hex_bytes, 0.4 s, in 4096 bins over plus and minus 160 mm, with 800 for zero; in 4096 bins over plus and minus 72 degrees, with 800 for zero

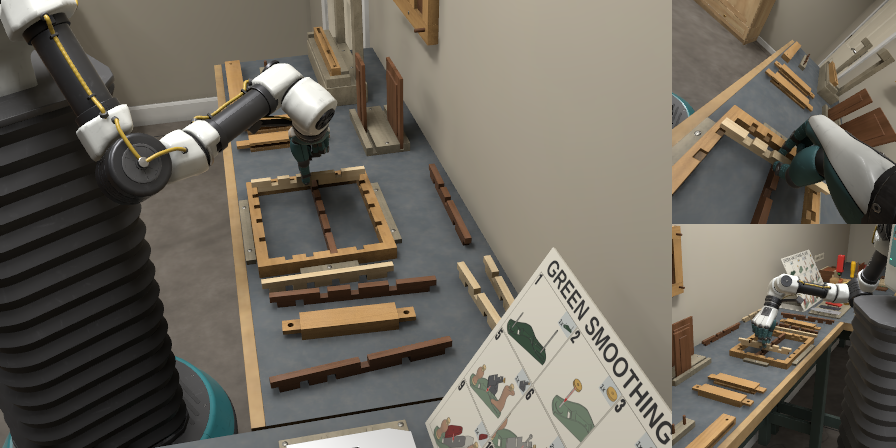R -99 741 1300, 2 100 4, -16 -3 99, 1, tips 15 35 124, 16 57 125, 7 45 63, -10 43 56, -21 40 52. Base. Camera 797, -3 55 83, 100 5 0

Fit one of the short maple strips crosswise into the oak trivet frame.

805806878800800800FF3800800800800800800800800800800800800800800800800800800
